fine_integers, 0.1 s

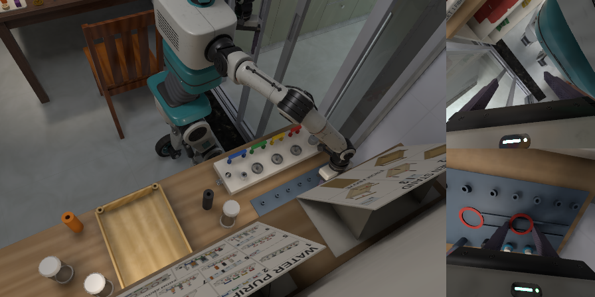R 257 -729 27, -2 -20 -98, 100 -6 0, 65. L 241 -39 228, 0 0 -100, -84 54 -1, 128. Base. Camera -467 -891 1164, 34 40 -85, 84 -53 9
25708,-72861,2684,21804,20622,-2217,6488,24129,-3939,22799,-15132,27502,-80,12800,0,0,0

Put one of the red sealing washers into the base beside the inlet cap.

25824,-72239,4784,21802,20621,-2216,5896,24130,-3939,22799,-15133,27502,-80,12800,-21,-6,-3
